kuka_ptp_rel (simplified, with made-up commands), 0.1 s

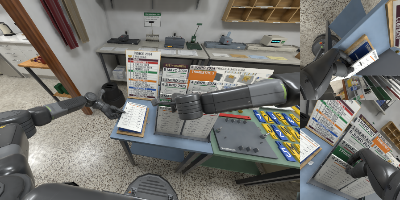R joints 107 29 -110 128 -132 83 -72, 421 -60 198, 16 0 -99, 99 -2 16, 4, tips 15 37 125, 23 56 126, 7 56 125, -10 40 66, -22 40 59. L joints 62 59 -88 73 139 -63 75, 459 245 59, -4 -100 -4, -5 -4 100, 0, tips 15 -40 125, 24 -54 125, 6 -54 126, -10 -43 56, -22 -42 51. Torso joints 376. Base. Head 8 45. Camera 74 13 600, 70 10 -71, 14 -99 0

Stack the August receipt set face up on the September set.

R: PTP_REL {A1 0.08, A2 0.47, A3 1.00, A4 -1.91, A5 4.36, A6 -1.37, A7 -2.95}
R: GRIP(0.0)
R: SET_thumb({thumb_x 0.0, thumb_y 1.2, thumb_z 0.0})
R: SET_middle({middle_x 0.0, middle_y -1.3, middle_z -0.1})
L: PTP_REL {A1 2.27, A2 0.34, A3 -1.77, A4 2.38, A5 -4.59, A6 1.11, A7 4.59}
